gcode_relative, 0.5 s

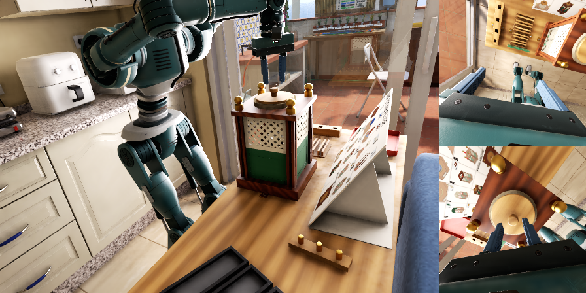R 505 -6 340, 0 0 -100, -73 -69 0, 40. L 396 272 441, 0 0 -100, 0 -100 0, 110. Base. Camera 826 -792 536, -52 74 -43, 85 52 -12

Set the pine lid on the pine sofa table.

T1 G91 G1 X-1.2 Y0.6 Z-35.1 A0.3 B0.6 C-0.1 S40.4
